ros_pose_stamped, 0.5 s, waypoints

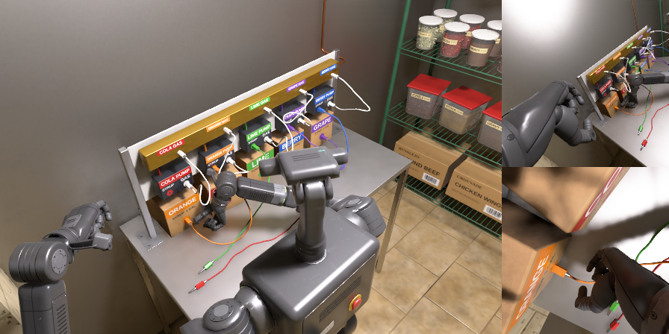R 530 3 61, 24 82 -52, 3 -54 -84, 19, tips 17 23 107, 17 70 108, 6 44 73, -10 41 64, -22 40 56. L 337 310 456, 21 -42 -88, -78 47 -41, 18, tips 17 -24 106, 17 -70 108, 6 -44 74, -10 -40 66, -21 -39 60. Base. Camera -333 405 1103, 61 -47 -64, -65 -76 -6
right_pose: {position: {x: 0.5295, y: 0.0025, z: 0.0605}, orientation: {x: -0.869, y: 0.044, z: -0.112, w: 0.479}}
right_gripper: {position: 0.0187}
right_thumb: {thumb_x: 0.0165, thumb_y: 0.0234, thumb_z: 0.1067}
right_index: {index_x: 0.0169, index_y: 0.0704, index_z: 0.1076}
right_middle: {middle_x: 0.0064, middle_y: 0.0437, middle_z: 0.0733}
right_ring: {ring_x: -0.0101, ring_y: 0.0409, ring_z: 0.0639}
right_little: {little_x: -0.0220, little_y: 0.0396, little_z: 0.0563}
left_pose: {position: {x: 0.3368, y: 0.3103, z: 0.4564}, orientation: {x: 0.456, y: -0.856, z: 0.243, w: 0.007}}
left_gripper: {position: 0.0180}
left_thumb: {thumb_x: 0.0167, thumb_y: -0.0238, thumb_z: 0.1062}
left_index: {index_x: 0.0169, index_y: -0.0701, index_z: 0.1076}
left_middle: {middle_x: 0.0062, middle_y: -0.0435, middle_z: 0.0743}
left_ring: {ring_x: -0.0096, ring_y: -0.0401, ring_z: 0.0656}
left_little: {little_x: -0.0211, little_y: -0.0389, little_z: 0.0597}
base: {forward: 0.0000, left: 0.0000, turn_left: 0.000}

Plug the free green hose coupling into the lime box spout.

right_pose: {position: {x: 0.4634, y: 0.0024, z: 0.0762}, orientation: {x: -0.877, y: -0.045, z: -0.114, w: 0.464}}
right_gripper: {position: 0.0189}
right_thumb: {thumb_x: 0.0165, thumb_y: 0.0235, thumb_z: 0.1067}
right_index: {index_x: 0.0168, index_y: 0.0702, index_z: 0.1076}
right_middle: {middle_x: 0.0064, middle_y: 0.0438, middle_z: 0.0741}
right_ring: {ring_x: -0.0098, ring_y: 0.0397, ring_z: 0.0655}
right_little: {little_x: -0.0208, little_y: 0.0396, little_z: 0.0594}
left_pose: {position: {x: 0.3364, y: 0.3103, z: 0.4565}, orientation: {x: 0.456, y: -0.856, z: 0.243, w: 0.007}}
left_gripper: {position: 0.0181}
left_thumb: {thumb_x: 0.0168, thumb_y: -0.0237, thumb_z: 0.1067}
left_index: {index_x: 0.0165, index_y: -0.0704, index_z: 0.1077}
left_middle: {middle_x: 0.0063, middle_y: -0.0435, middle_z: 0.0744}
left_ring: {ring_x: -0.0097, ring_y: -0.0401, ring_z: 0.0656}
left_little: {little_x: -0.0209, little_y: -0.0388, little_z: 0.0597}
base: {forward: 0.0001, left: 0.0000, turn_left: 0.000}
